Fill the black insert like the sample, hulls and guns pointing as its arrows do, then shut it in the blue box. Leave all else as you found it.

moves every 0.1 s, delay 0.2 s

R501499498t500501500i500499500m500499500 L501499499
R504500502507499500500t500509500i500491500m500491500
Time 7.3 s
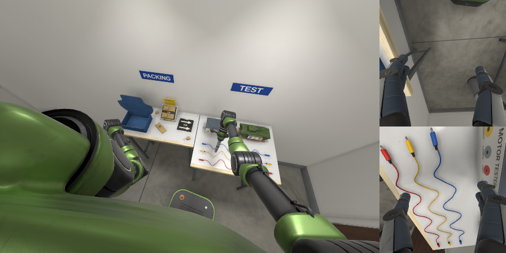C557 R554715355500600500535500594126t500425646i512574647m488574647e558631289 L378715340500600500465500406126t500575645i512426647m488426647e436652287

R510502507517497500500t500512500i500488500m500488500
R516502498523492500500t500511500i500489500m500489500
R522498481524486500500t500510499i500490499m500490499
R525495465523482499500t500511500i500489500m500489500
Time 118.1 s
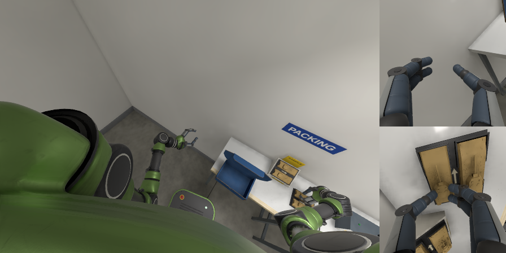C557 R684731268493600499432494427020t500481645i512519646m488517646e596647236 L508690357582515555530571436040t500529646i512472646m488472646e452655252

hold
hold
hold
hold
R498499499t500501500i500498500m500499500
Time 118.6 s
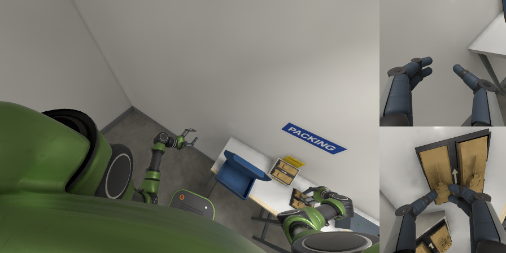C557 R684731268490600501433494426020t500481645i512519646m488517646e598646236 L508690357582515555530571436040t500529646i512472646m488472646e452655252

R498498499t500501500i500500501m500499500
Rt500498500i500502500m500502500
R499496499t500497500i500503500m500503500
R499489499t500496500i500504499m500505500
R499481499500498500500t500492500i500508500m500509500
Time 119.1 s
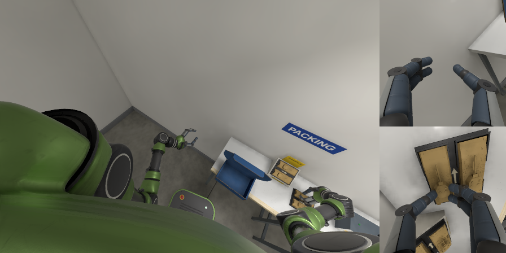C557 R684731268490600501433494426021t500480645i512520647m488517646e597646236 L508690357582515555530571436040t500529646i512472646m488472646e452655252

R500478496500488500500t500484500i500515500m500516500
R500480492499476501500t500478500i500522500m500523500
R500486489499464502500t500474500i500527500m500527500
R500491488499456502500t500472500i500528500m500528500
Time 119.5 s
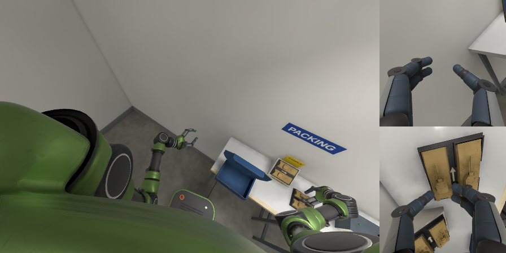C557 R684726267490600500436494424038t500472646i512527647m488526646e596646236 L508690357582515555530571436040t500529646i512472646m488472646e452655252

R500495488499452502500t500472500i500528500m500529500
R500496488499450502500t500478500i500522500m500523500
R500495488499450502500i500514499
R499495488499450503500t500493499i500506499m500507499
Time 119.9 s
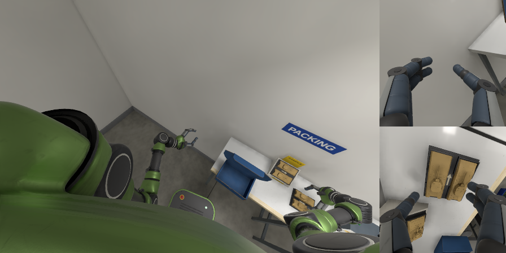C557 R684723263490599493479491403103t500440646i512560648m488558647e604643235 L508690357582515555530571436040t500529646i512472646m488472646e452655252

R499495487499451503500
R499495487499451503500m500501500
R499495487499451502500
R499495488499450502500
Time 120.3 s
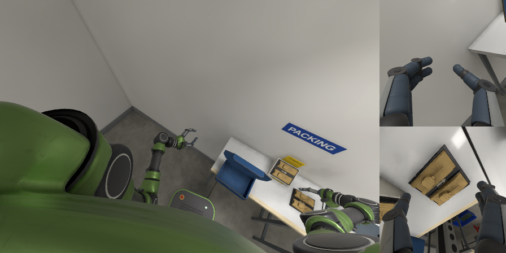C557 R684722259493599486538490408126t500426646i512573647m488573646e615635237 L508690357582515555530571436040t500529646i512472646m488472646e451655252

R498496488499450502500
R498496488498450502500
R498495487498451502500
R498495487498451502500
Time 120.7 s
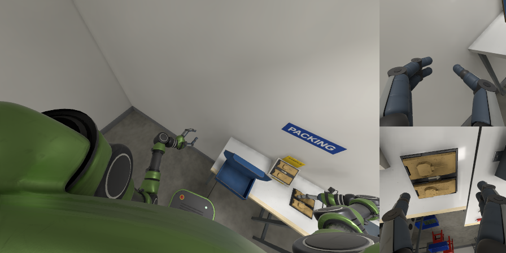C557 R684721254501599483584490447126t500425645i512574647m488574647e621628239 L508690357582515555530571436040t500529646i512472646m488472646e451655252

R498495487498451502500
R498496487498450502500
R498495489498450502500
R497495492498450503500
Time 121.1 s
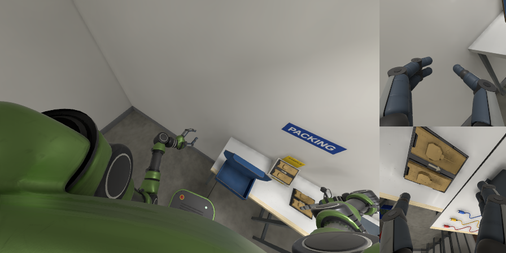C557 R685720250509598484600492504126t500425645i512574647m488574647e620629241 L508690357582515555530571436040t500529646i512472646m488472646e451655252

R496496498498451502500
R496498505498451502500
R496500510498450502500
R497500512498450502500
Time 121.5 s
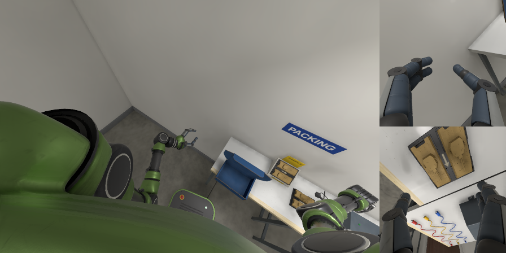C557 R685718247514598490580495560126t500425645i512574647m488574647e611637242 L508690357582515555530571436040t500529646i512472646m488472646e451655252

R496501512498450502500
R497500511498451502500
R497500511498451502500
R497500511499450501500
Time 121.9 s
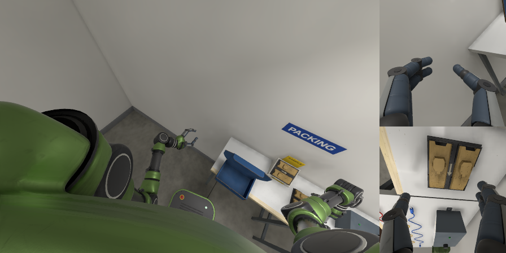C557 R684719251516599497532498595126t500425645i512574647m488574647e601643242 L508690357582515555530571436040t500529646i512472646m488472646e452655252

R497501512499450501500
R497501511499450501500
R498503510499451501500
R498506507499452501500
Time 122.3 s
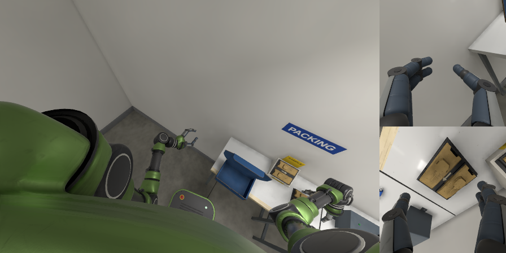C557 R683719255513599504472499596126t500425645i512574647m488574647e592648240 L508690357582515555530571436040t500529646i512472646m488472646e452655252

R499507503499458501500
R500506500499466501500
R500504499499479500500
hold
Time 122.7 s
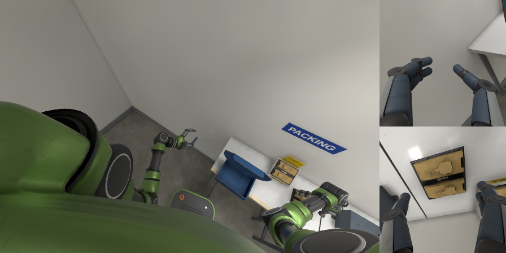C557 R683721259507599509424499565126t500425645i512574647m488574647e586651237 L508690357582515555530571436040t500529646i512472646m488472646e452655252

hold
hold
hold
R498511500
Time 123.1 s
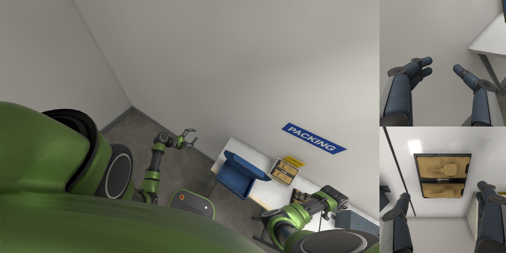C557 R683722259505599509413500550126t500425645i512574647m488574647e584651236 L508690357582515555530571436040t500529646i512472646m488472646e452655252

R498522500
R498527500501500501500
R500525500
R500521499
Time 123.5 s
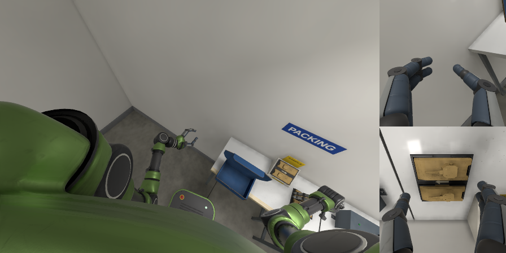C557 R683727259505599509414500550126t500425645i512574647m488574647e585651236 L508690357582515555530571436040t500529646i512472646m488472646e452655252

R499518499
R498512499
hold
hold
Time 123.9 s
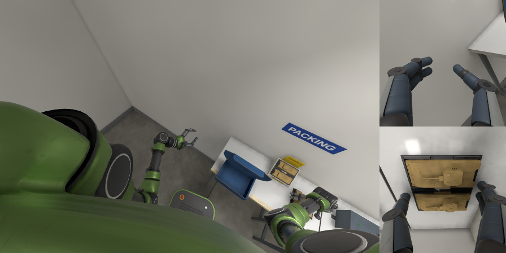C557 R683735259504599510414499550126t500425645i512574647m488574647e588650237 L508690357582515555530571436040t500529646i512472646m488472646e451655252

hold
Rt500505500i500496500m500496500
Ri500495500m500495500
Rt500505500i500495500
Rt500505500i500495500m500496500
Rt500505500i500495500m500496500
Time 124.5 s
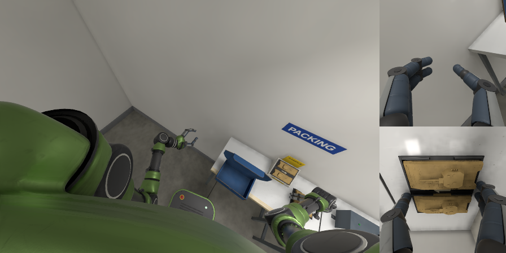C557 R683736259504599510414499550125t500429646i512570647m488570647e588650237 L508690357582515555530571436040t500529646i512472646m488472646e452655252

Rt500500501i500499500m500496500
Rt500499501i500500501m500499500
Rt500507502i500495502m500498501
Rt500513502i500491502m500495501
Rt500516502i500489502m500492502
Rt500513502i500488502m500491502
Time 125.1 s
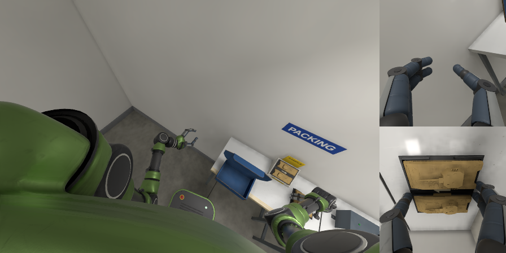C557 R683736259504599510414499550119t500431646i512568647m488566647e588650237 L508690357582515555530571436040t500529646i512472646m488472646e452655252

hold
Ri500487503m500490503
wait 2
R499497499
R500496499
R499493499
R499492500
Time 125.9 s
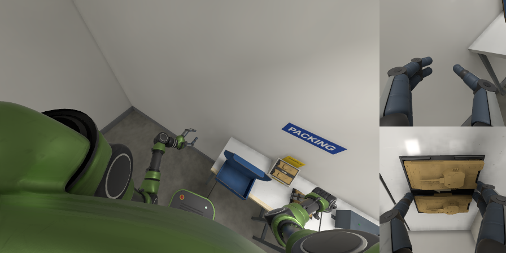C557 R683736259504599510414499550117t500433645i512568646m488566647e588650237 L508690357582515555530571436040t500529646i512472646m488472646e452655252

R499490500
R499490500
hold
R499496499
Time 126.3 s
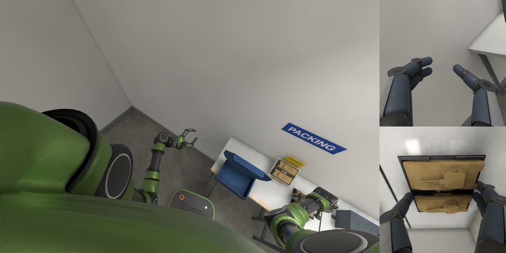C557 R683734259504599510414499550117t500433645i512568646m488566647e587650237 L508690357582515555530571436040t500529646i512472646m488472646e452655252

hold
hold
hold
hold
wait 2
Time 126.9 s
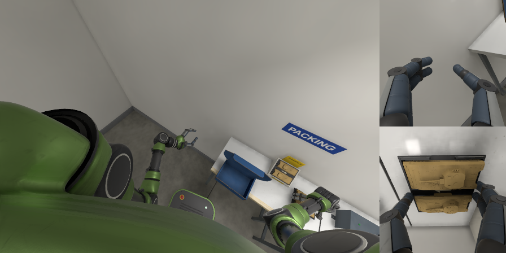C557 R683732259504599510414499550117t500433645i512568646m488566647e587650237 L508690357582515555530571436040t500529646i512472646m488472646e452655252

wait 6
R498488499m500492502
R497475498
R497459497
R498448497
R498440498
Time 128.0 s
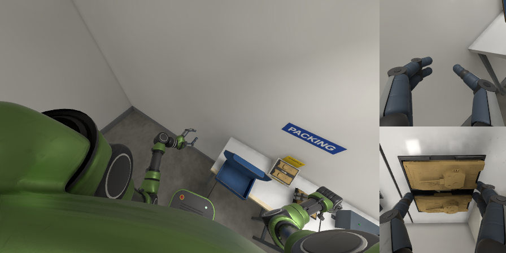C557 R683727258504599510414499550117t500433645i512568646m488566647e585651236 L508690357582515555530571436040t500529646i512472646m488472646e451655252

R495438498
R489438497
R480442496500500500500
R468449494
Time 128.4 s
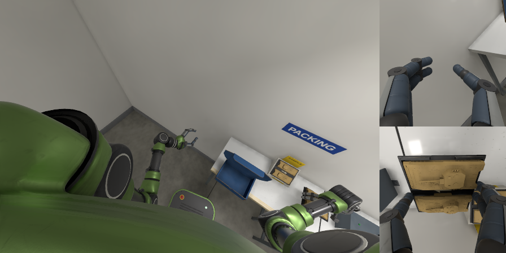C557 R682707258505599510414499550117t500433645i512568646m488566647e582652235 L508690357582515555530571436040t500529646i512472646m488472646e452655252

R458456492
R449466491
R443473490
R440479490500500500500
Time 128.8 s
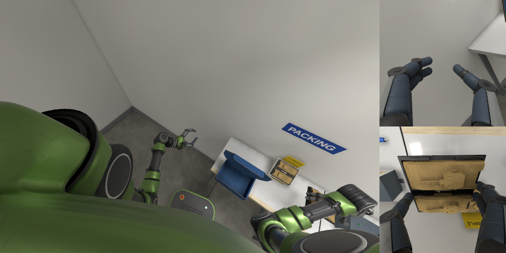C557 R671690256505599510414499550117t500433645i512568646m488566647e575654233 L508690357582515555530571436040t500529646i512472646m488472646e451655252

R440481490501501500500
R440481490
R440481490501501500500
R440482490501501500500
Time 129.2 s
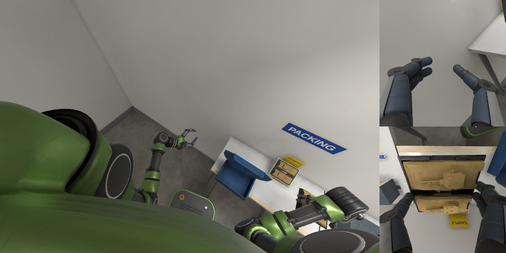C557 R651682253506599510414500551117t500433645i512568646m488566647e559656228 L508690357582515555530571436040t500529646i512472646m488472646e452655252

R441482492501501499500
R445480501
R449478512501501500500
R454483527
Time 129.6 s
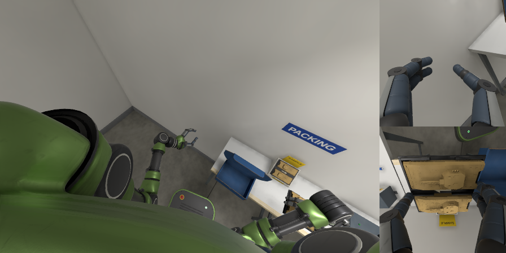C557 R631676250507599511415500552117t500433645i512568646m488566647e542655220 L508690357582515555530571436040t500529646i512472646m488472646e452655252

R457490538
R458499543
R457506539
R458514518i500486503m500492501
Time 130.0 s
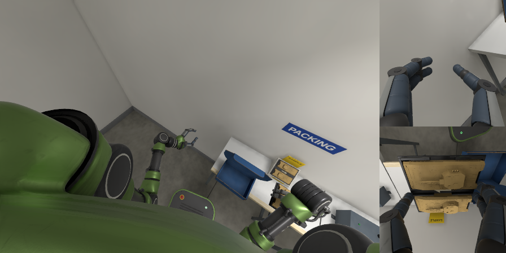C557 R614670260508599512415500553117t500433645i512568646m488566647e537653211 L509690357582515555530571436040t500529646i512472646m488472646e452655252

R459520496
R460523490
R462524500
R465526519
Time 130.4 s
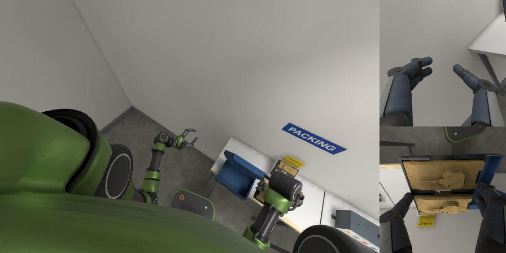C557 R600675265507599512415500553117t500433645i512568646m488566647e540651200 L508691357582515555530571436040t500529646i512472646m488472646e452655252

R468528534
R470529544502498500500
R470529546503497499500
R470532544504497500500
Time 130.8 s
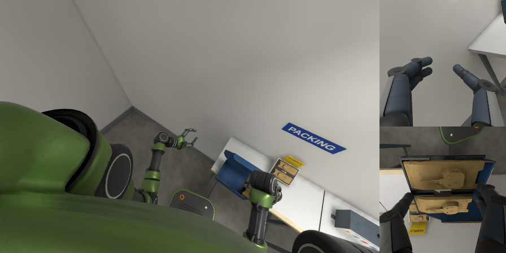C557 R588685272508599512415500553117t500433645i512568646m488566647e546649193 L509690357582515555530571436040t500529646i512472646m488472646e452655253

R472535539
R479544529500501501500
R487550519497503501500
R494550509
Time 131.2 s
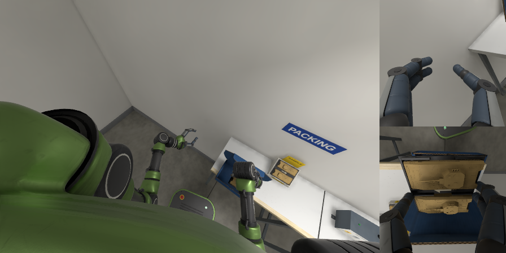C557 R578696287508598515414499550117t500433645i512568646m488566647e555652200 L509690357582515555530571436040t500529646i512472646m488472646e452655252

R498542503
R499526500500500501500
R499512498
hold
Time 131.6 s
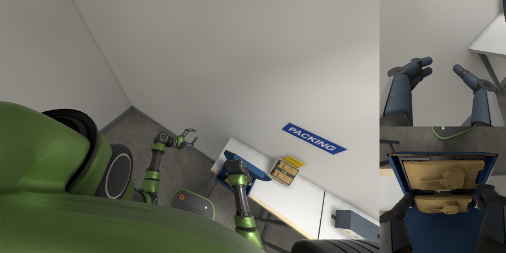C557 R575713291508599512415500553117t500433645i512568646m488566647e556654207 L509690357582515555530571436040t500529646i512472646m488472646e452655252

hold
R500499499
hold
hold
hold
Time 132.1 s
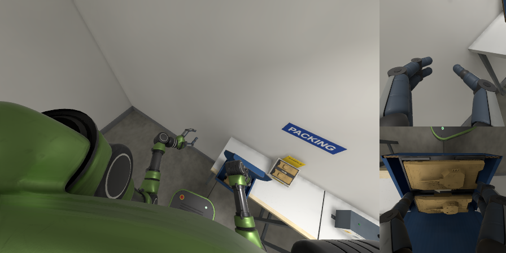C557 R575715290507599512415500552117t500433645i512568646m488566647e556654207 L509690357582515555530571436040t500529646i512472646m488472646e452655252

R501499499
hold
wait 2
R502509502
R504519505500501500500
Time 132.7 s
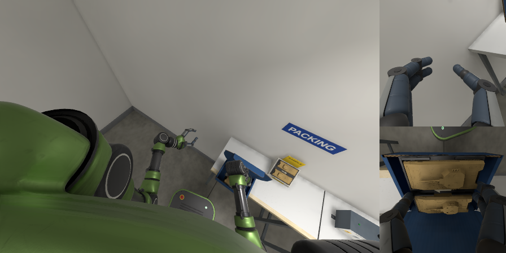C557 R576715291507599512415500552117t500433645i512568646m488566647e556654207 L509690357582515555530571436040t500529646i512472646m488472646e452655252

R505526506
R504528505
R502529503
R501529501
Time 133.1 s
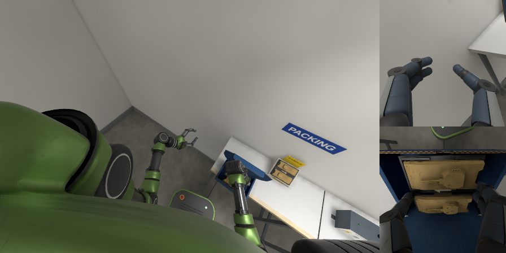C557 R577721292507599512415500553117t500433645i512568646m488566647e556654209 L509690357582515555530571436040t500529646i512472646m488472646e452655252

R500524500
R500518500500500500500
R500514499
R500511499
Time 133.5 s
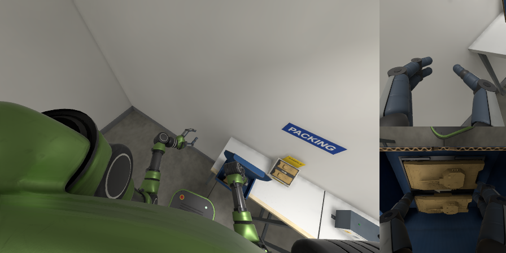C557 R578731293507599512415500553117t500433645i512568646m488566647e556655212 L509690357582515555530571436040t500529646i512472646m488472646e452655252

hold
hold
hold
hold
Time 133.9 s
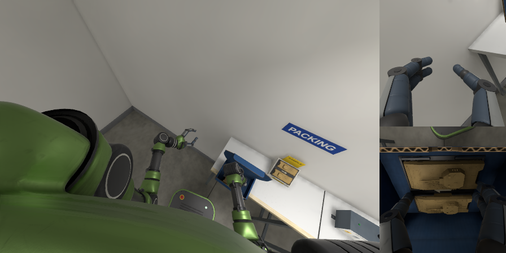C557 R578735293507599512415500553117t500433645i512568646m488566647e556655213 L509690357582515555530571436040t500529646i512472646m488472646e452655252

Rt500506502i500493502m500496501
Rt500501500i500500501m500500501
R500498499t500499500i500502500m500502500
R500497499t500497500i500503500m500503500
R499491498t500496500i500503500m500503500
R498486497t500494500i500504500m500504500
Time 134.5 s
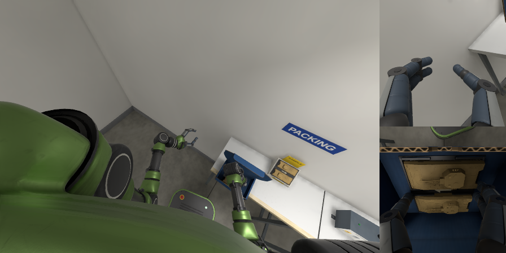C557 R578735293507599512415500553121t500432645i512570646m488568647e556655213 L509690357582515555530571436040t500529646i512472646m488472646e452655252

R498482497i500502500m500503500
R498482497
R499487498m500501500
Ri500499500
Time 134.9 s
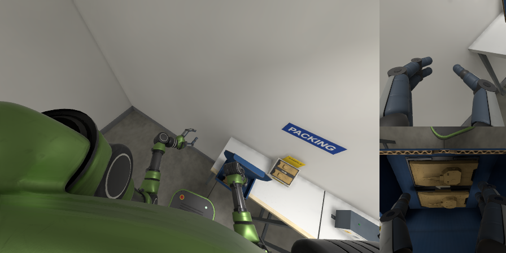C557 R577730292507599512415500553126t500426645i512574646m488572647e556655211 L509690357582515555530571436040t500529646i512472646m488472646e452655252

R500497499
R500499499
hold
R500498499t500505500i500495500m500496500
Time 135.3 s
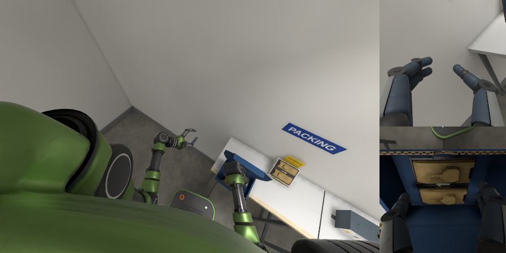C557 R577727292507599512415500553126t500425645i512573646m488573647e556655210 L509690357582515555530571436040t500529646i512472646m488472646e452655252

R499491498t500513500i500487500m500488500
R498483496t500513500
R497477495t500512500i500488500m500489500
R497472495t500512500i500488500m500489500
R497460496t500512500i500488500m500489500
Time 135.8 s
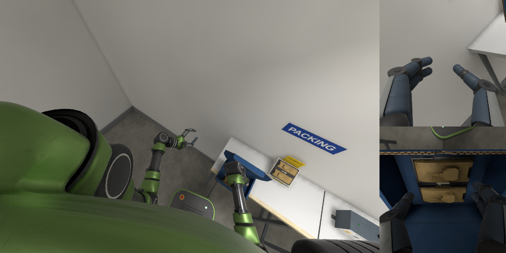C557 R577725292507599512415500553110t500436645i512562647m488563647e556655210 L509690357582515555530571436040t500529646i512472646m488472646e452655252

R497446497501499499500t500512500i500488500m500489500
R498434496504496498500t500512500i500488500m500489500
R498427495508492497500t500512500i500488500m500489500
R498423495511489495500t500512500i500488500m500489500
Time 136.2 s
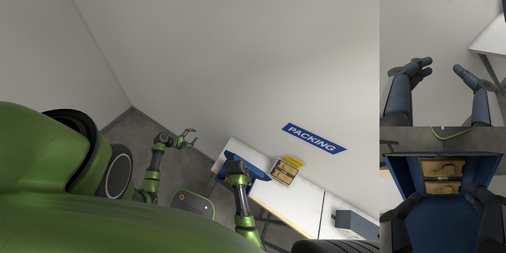C557 R576712291507599512415500553084t500450645i512549647m488551647e556654207 L509690357582515555530571436040t500529646i512472646m488472646e452655252

R499423496513488494500t500512500i500488500m500488500
R510431504511492493500t500512500i500488500m500488500
R521443513510499495500t500512500i500488500m500488500
R526461518514512503500t500512500i500488500m500488500
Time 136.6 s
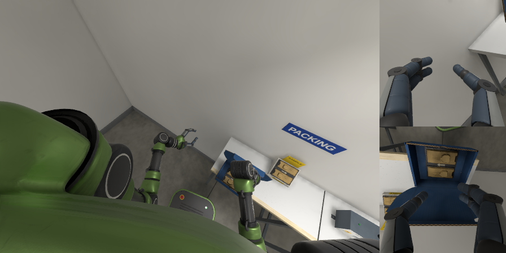C557 R575686290510596525410499543056t500464646i512535647m488538647e558652200 L509690357582515555530571436040t500529646i512472646m488472646e452655252

R524478516520523512500t500512500i500488500m500487500
R522490512524531519500t500505500i500493500m500487500
R521494509525534522500t500505500i500495500m500494500
R520496507524535523500t500501500i500499500
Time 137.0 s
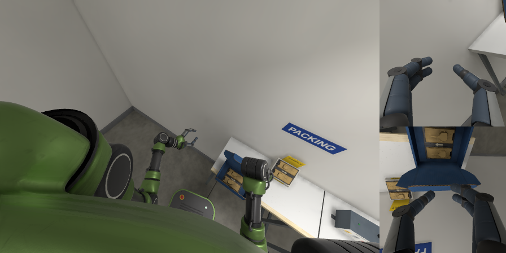C557 R583670295511591539414489550028t500478646i512521647m488524647e554653204 L509690357582515555530571436040t500529646i512472646m488472646e452655252

R520497507523535523500t500507498i500495499m500496498
R520497508522535524500t500502500i500498500m500497500
R520497509521535525500t500506498i500495498m500494498
R520497509520536526500t500499501i500500501m500499501
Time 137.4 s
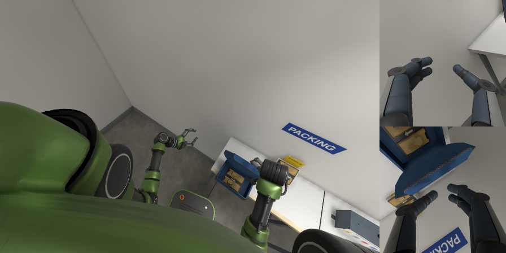C557 R590668299509579561449451571018t500482645i512517647m488518647e548653206 L509690357582515555530571436040t500529646i512472646m488472646e452655252

R520497509518536527500
R520497509517535528500t500498501i500501501
R520497510516535528500m500501500
R521497510515534530500
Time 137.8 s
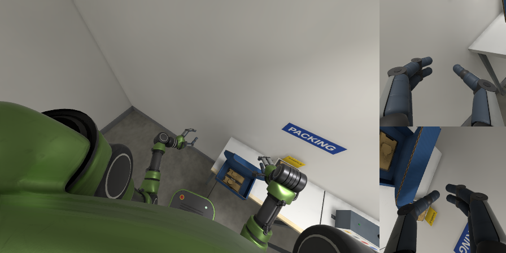C557 R597667303516566573499426567013t500485645i512515647m488514647e544654209 L509690357582515555530571436040t500529646i512472646m488472646e452655252

R522496511514534531500
R523496511512533533500
R524495512510532535500
R525495513508530536500
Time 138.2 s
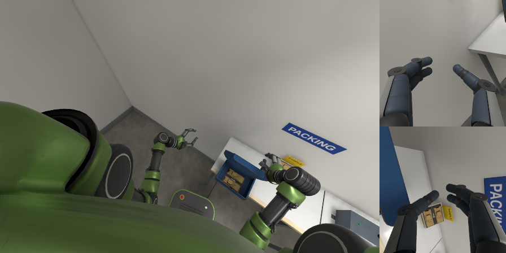C557 R605666307525559576551425542014t500484645i512515647m488515647e545655215 L509690357582515555530571436040t500529646i512472646m488472646e452655252

R527495514507529538500
R527500513504526539500
R526505512502522540500
R518512507502517534500
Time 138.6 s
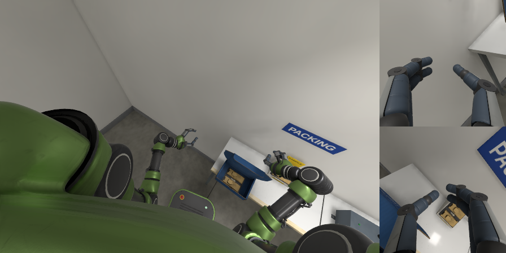C557 R614665312527563573588453508014t500484645i512515647m488515647e552656224 L509690357582515555530571436040t500529646i512472646m488472646e452655252

R509515503502513527500
R502512500502508516500
hold
R498501499
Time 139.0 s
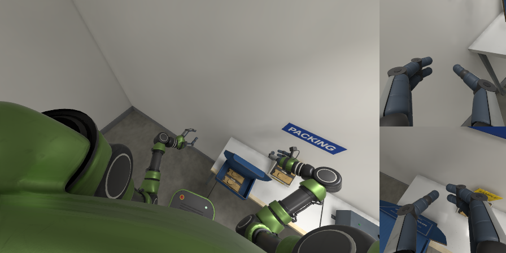C557 R620668315515571569599494486014t500484645i512515647m488515647e561656230 L508690357582515555530571436040t500529646i512472646m488472646e452655252

hold
hold
hold
hold
